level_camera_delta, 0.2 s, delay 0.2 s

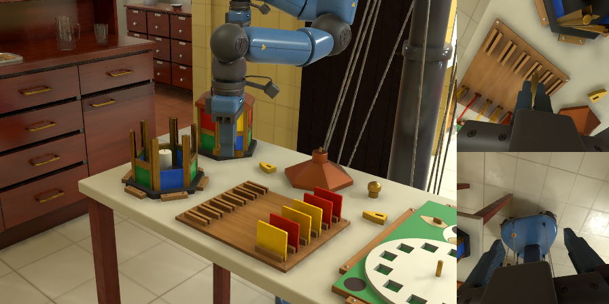R 40 321 1688, 0 100 0, 31 0 95, 94. L 4 404 1008, 0 100 -1, 23 1 97, 9. Base. Camera 526, 0 38 93, 100 -1 0

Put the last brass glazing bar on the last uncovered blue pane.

R500500500 L445475519501467501491 B500500500
